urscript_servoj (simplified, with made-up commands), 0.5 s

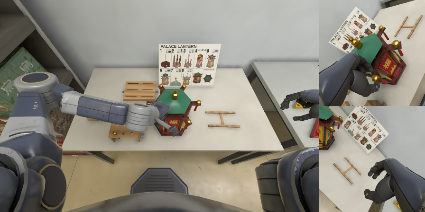R joints 101 58 -52 96 80 -95 -34, 343 -506 333, 0 0 -100, 97 25 0, 36, tips 14 21 124, 24 72 125, 6 72 125, -9 40 66, -21 39 60. L joints 24 77 -106 122 33 -74 78, 360 -13 232, 1 0 -100, -87 50 -1, 18, tips 15 -24 124, 15 -71 126, 7 -43 73, -10 -41 63, -22 -40 58. Torso joints 686. Base. Head 0 57. Camera 102 -2 753, 54 0 -84, 0 -100 0
right: servoj([1.7670, 1.0184, -0.9042, 1.6705, 1.3876, -1.6665, -0.5918])
right: rq_move(160)
right: set_thumb([0.014, 0.021, 0.124])
right: set_index([0.024, 0.072, 0.125])
right: set_middle([0.006, 0.072, 0.125])
right: set_ring([-0.009, 0.040, 0.066])
right: set_little([-0.021, 0.039, 0.060])
left: servoj([0.4236, 1.3385, -1.8471, 2.1340, 0.5803, -1.2927, 1.3681])
left: rq_move(206)
left: set_thumb([0.015, -0.024, 0.124])
left: set_index([0.015, -0.071, 0.126])
left: set_middle([0.007, -0.043, 0.073])
left: set_ring([-0.010, -0.041, 0.063])
left: set_little([-0.022, -0.040, 0.058])
set_torso([0.686])
set_base([0.000, 0.000, 0.0000])
set_head([0.0005, 1.0006])

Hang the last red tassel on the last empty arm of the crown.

right: servoj([1.7667, 1.0188, -0.9040, 1.6715, 1.3877, -1.6668, -0.5906])
right: rq_move(159)
right: set_thumb([0.014, 0.022, 0.124])
right: set_little([-0.021, 0.039, 0.059])
left: servoj([0.5293, 1.3758, -1.7796, 2.2784, 0.6306, -1.5316, 1.5644])
left: set_thumb([0.016, -0.024, 0.124])
left: set_middle([0.007, -0.043, 0.074])
left: set_ring([-0.010, -0.040, 0.066])
left: set_little([-0.021, -0.039, 0.059])
set_base([0.000, 0.000, 0.0001])
set_head([0.0027, 0.9984])
